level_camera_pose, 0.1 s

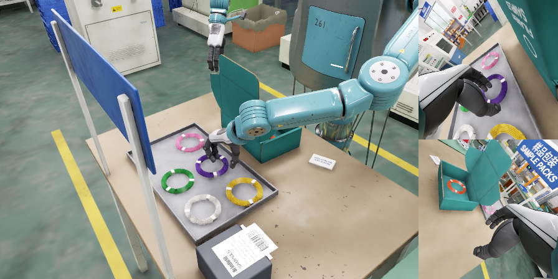R 2 494 1102, 0 100 0, -31 0 -95, 61, tips 15 9 124, 21 85 125, 4 84 125. L 4 608 690, -1 100 1, 79 2 -62, 44, tips 15 -17 124, 21 -76 126, 4 -76 125. Base. Camera 657, -4 61 79, 100 6 0
R500624526500600500469500405061t500500500i500500500m500500500 L501652422499600501579502438044t500500500i500500500m500500500 B500500500

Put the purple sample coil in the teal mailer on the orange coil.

L501654422499600501579502438038t500495500i500505500m500504500
